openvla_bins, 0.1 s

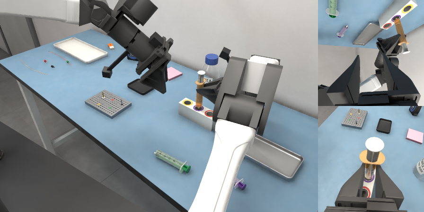R 133 -55 824, -71 15 69, 53 -52 67, 21. L 10 -57 699, 73 56 40, 11 -67 74, 46. Camera 586, -3 -80 -60

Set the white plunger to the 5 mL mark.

128 130 129 127 127 128 60 128 128 128 128 128 128 157
